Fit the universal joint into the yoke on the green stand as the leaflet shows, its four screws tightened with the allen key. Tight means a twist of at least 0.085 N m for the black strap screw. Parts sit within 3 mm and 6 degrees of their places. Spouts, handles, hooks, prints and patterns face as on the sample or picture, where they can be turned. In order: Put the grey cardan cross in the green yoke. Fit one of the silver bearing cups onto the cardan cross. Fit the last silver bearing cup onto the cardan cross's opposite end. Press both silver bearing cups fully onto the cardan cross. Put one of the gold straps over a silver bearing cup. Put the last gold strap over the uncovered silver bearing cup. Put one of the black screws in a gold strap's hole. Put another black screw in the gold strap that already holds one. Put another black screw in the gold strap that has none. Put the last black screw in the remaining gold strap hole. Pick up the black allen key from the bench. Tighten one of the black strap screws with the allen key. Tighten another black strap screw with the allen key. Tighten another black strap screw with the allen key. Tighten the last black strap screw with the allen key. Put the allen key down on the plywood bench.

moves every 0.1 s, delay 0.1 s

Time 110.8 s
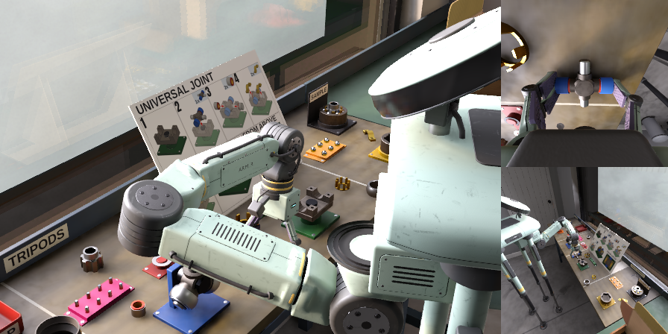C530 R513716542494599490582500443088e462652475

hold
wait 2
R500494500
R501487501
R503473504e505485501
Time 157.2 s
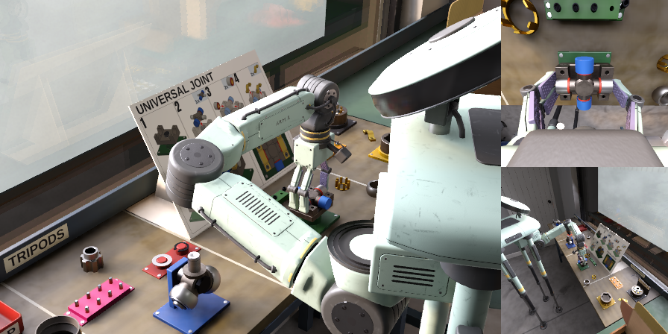C530 R536703575500600500560500580093e478649506

hold
hold
R500493500
R500484500e503490499
R499469499e505483497
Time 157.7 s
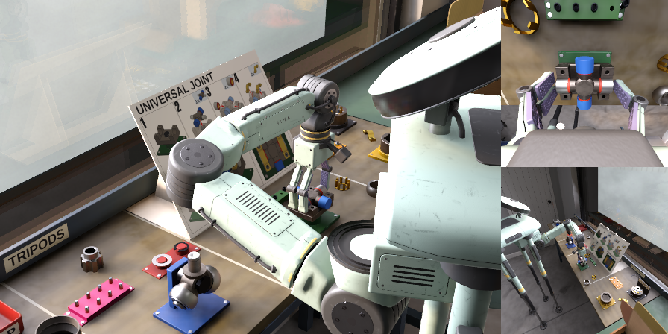C530 R536702575500600500560500580096e478649506

R495460496500500500478e503482493
R482462486500501500500e494485481
R468472475e484490469
R458483468500502500500e476497458
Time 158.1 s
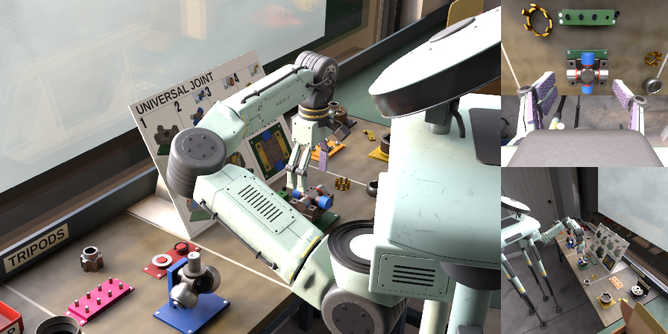C530 R533688572500600500560500580092e478642502

R455492466
R455498465499502500500
R454500464499502500500
R455500464499503500500
